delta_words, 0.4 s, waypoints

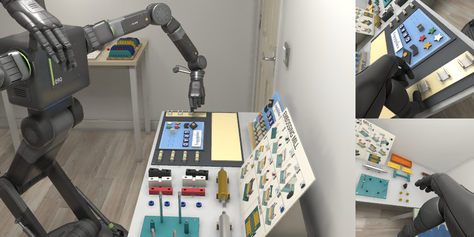R -293 269 868, -1 100 0, 89 1 -45, 96, tips 15 -12 123, 21 106 124, 4 106 125, -13 107 122, -28 104 102. L 54 793 1717, -1 100 0, 8 0 100, 15, tips 17 -26 106, 18 -68 108, 6 -44 74, -10 -40 66, -21 -39 60. Base. Camera 818, -1 44 90, 100 2 0

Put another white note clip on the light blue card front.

R right 0 L right 1 down 14 away 1 tipaway 0 open 1m500500500r500500500l500500499 B500500500
